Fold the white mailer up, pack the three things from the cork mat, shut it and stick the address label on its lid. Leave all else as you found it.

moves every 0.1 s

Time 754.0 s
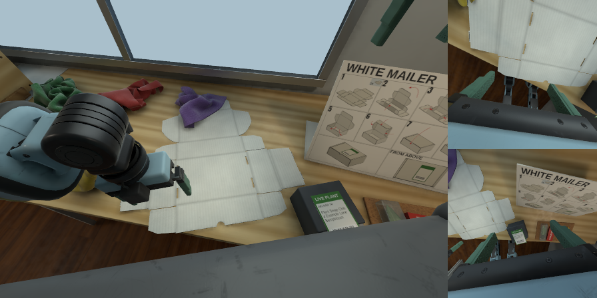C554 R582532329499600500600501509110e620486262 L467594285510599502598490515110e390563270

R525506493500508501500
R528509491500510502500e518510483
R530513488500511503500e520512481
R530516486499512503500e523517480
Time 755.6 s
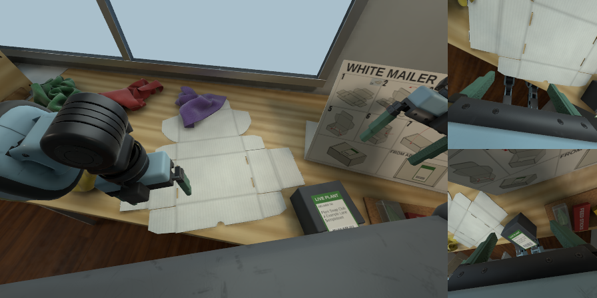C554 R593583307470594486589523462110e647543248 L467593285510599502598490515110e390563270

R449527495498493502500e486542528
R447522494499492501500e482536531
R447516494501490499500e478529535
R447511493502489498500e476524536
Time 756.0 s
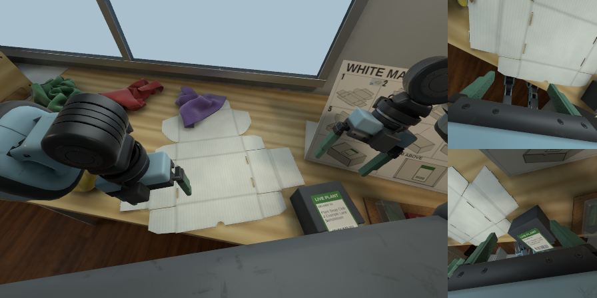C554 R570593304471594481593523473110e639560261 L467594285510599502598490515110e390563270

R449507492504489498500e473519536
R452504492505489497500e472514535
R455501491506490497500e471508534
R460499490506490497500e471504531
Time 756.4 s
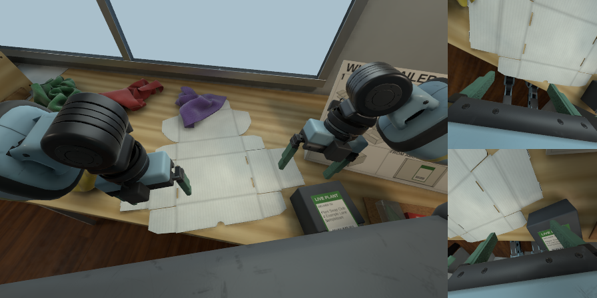C554 R551595301478596483597520488110e626566277 L467594285510599502598490515110e390563271

R465498490507490497500e472501528
R469497491507491497500e474497526
R474497491507492497500e476495523
R479497492506493497500e479495519
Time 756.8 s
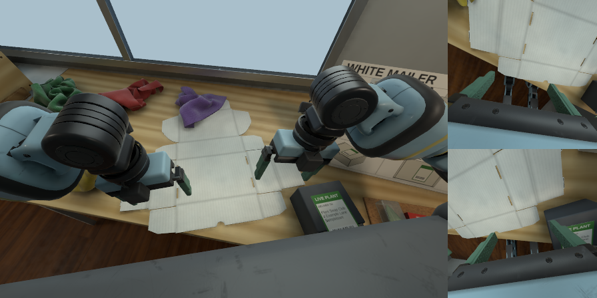C554 R535594297486599491599515506110e615565289 L467594285510599501598490515110e390563270

R483498493506494498500e482495515
R487498494505495498500e486494512
R491498496503497499500
R494499498502498500500
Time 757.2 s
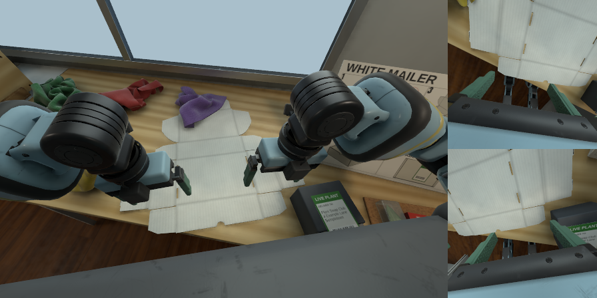C554 R529593294489599498598511514110e608563294 L467593285510599502598490515110e390563271

R497500498501499500500
hold
R500500500
hold
hold
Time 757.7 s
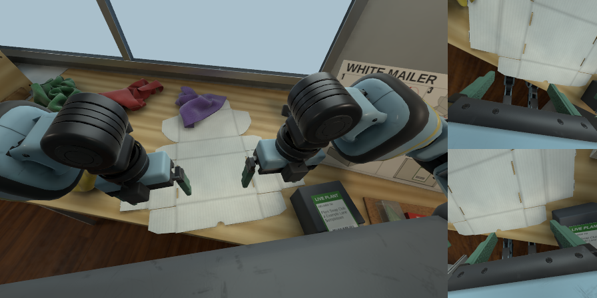C554 R528593294489599498598511515110e607563295 L467594285510599502598490515110e390563270

R500522500500500500460e506498496 L501522500500500500460e495501495
R500545500500500500460e509507491 L501544500500499500460e493510490
R500553500500500500460e507519488 L500552500500499500460
R500551500500500500460e504523488 L500549499500500499461
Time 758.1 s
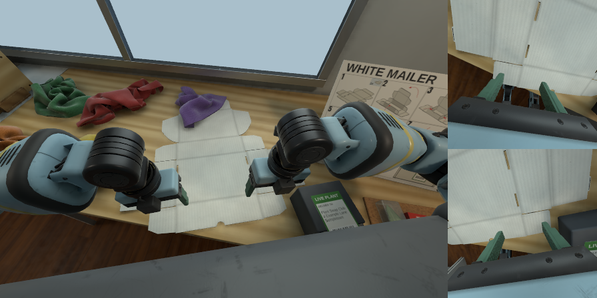C554 R528611294490599498598510515071e610567292 L468611285510599501598490516067e388567267

R500540500500500500471e503517490 L500539499
R500528500 L500528500
R500519500 L501518500
R500514501 L499514500
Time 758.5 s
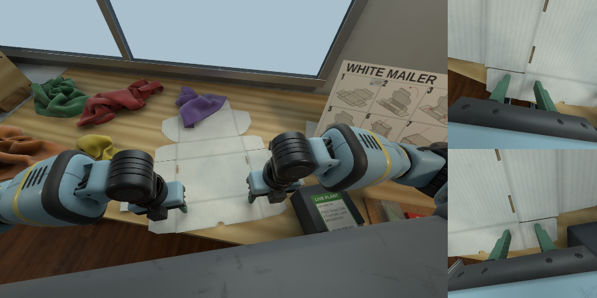C554 R528622294490599498598510515049e610573288 L468622285511599501598489515050e388573263

R494507505 L494507505
R487506511 L487505511e493502492
R478506517 L479505518
R474506520 L475505520
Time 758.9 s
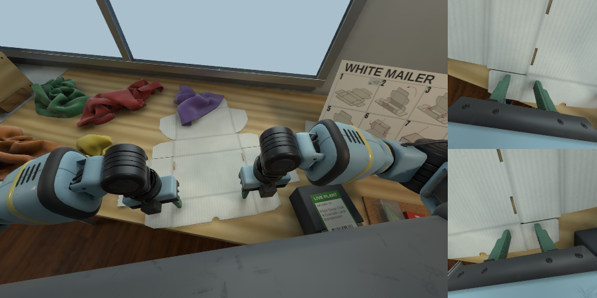C554 R522623298492600498599508514050e605574292 L462623290510599501598490515049e385573262

R477506518 L478505518
R485506512 L484505513
R491506507 L492505508
R495504504 L496504504501500500500
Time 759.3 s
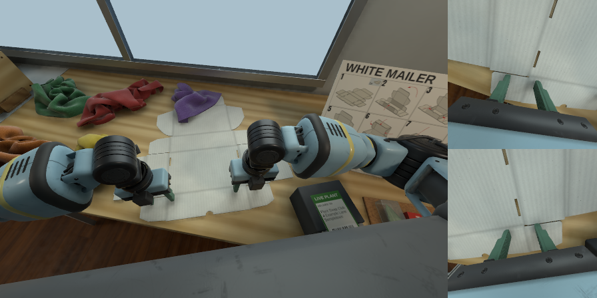C554 R517623302492600498599508515050e599575295 L457623293510599501598490515049e382571259

R497497502 L497496502
R501490502 L494489501
R522490501 L477489494
R541496500 L462496488
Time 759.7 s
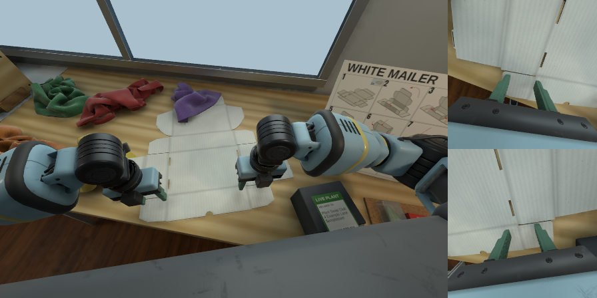C554 R524620302490600498598510515049e603573293 L450620291510599502598490515050e379569256

R533503499 L469503490
R514507500 L486508496
R503511501 L496511499
R501511501 L500511500
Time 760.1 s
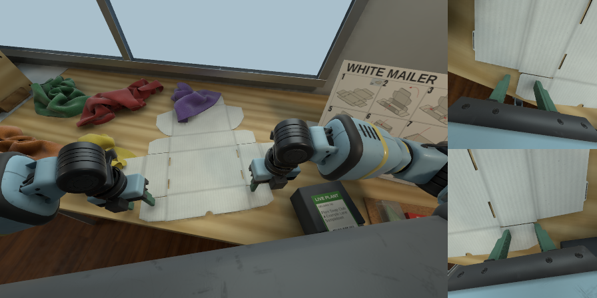C554 R530623302490599498598510515049e612572288 L444623289510599502598490515050e373568248

R500507500 L501507500
hold
hold
R500501500 L500500500
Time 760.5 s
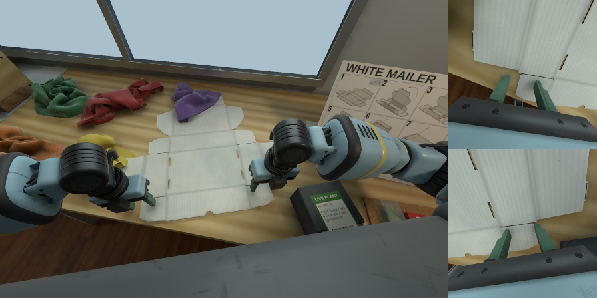C554 R530623303490600498598510515049e611572288 L444623290510600502598490515049e373568248

R501497499 L501497500
R505497498 L505496500
R509500497500501501500 L509497500500501499500
R507506498 L507503500
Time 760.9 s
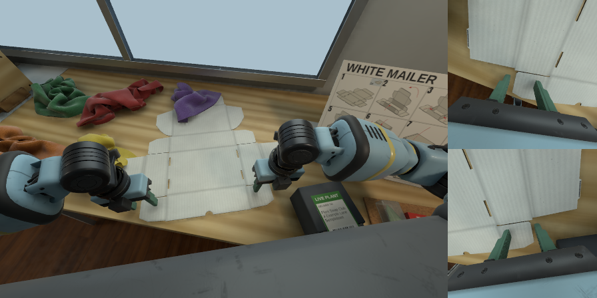C554 R533623302490599498598511514049e613572287 L446622289511599501598489514050e374568249

R501508499 L504507500
R493504499 L506505501
R489503498500500500500 L510502502500500500500
R489502498 L510501502
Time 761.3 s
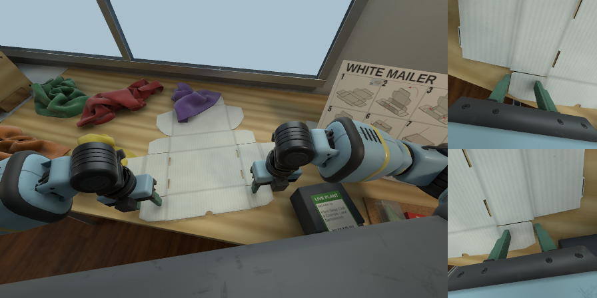C554 R531623301491600499599509514051e612573287 L448623290509600501598490514050e376570251

R493500499500500503500 L506498501500500498500e500497502
R494491499499500508500 L504489500501500493500
R493480499498500513500 L505479500502501487500
R489471498498499517500 L510472501503501483500
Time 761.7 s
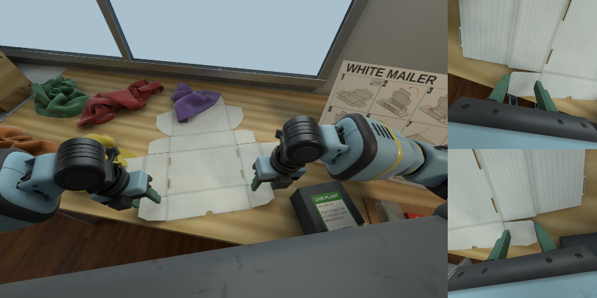C554 R530618301481598497597520513051e615571286 L449618290520598503597480514051e374568249

R487472498497499520493 L512472501503500481493
R501493500497499521500 L498493499503500479500
R517517502497500520485 L482517497503500480485
R515523502498500517500 L484523498503500483500
